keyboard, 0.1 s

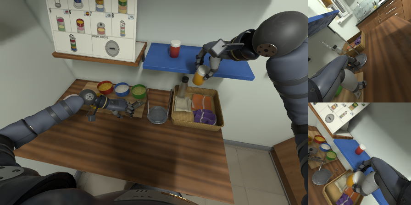R 175 271 360, -5 98 17, -26 -18 95, 38, tips 15 17 124, 23 68 125, 6 70 125, -10 43 56, -22 42 51. L -159 585 359, 18 98 3, -97 18 -16, 40, tips 15 -20 125, 21 -75 125, 4 -75 125, -13 -75 122, -28 -77 109. Base. Head 8 52. Camera 698, 0 79 62, 100 0 0

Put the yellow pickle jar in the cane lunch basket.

R> d1 f12 s2 q1 x15
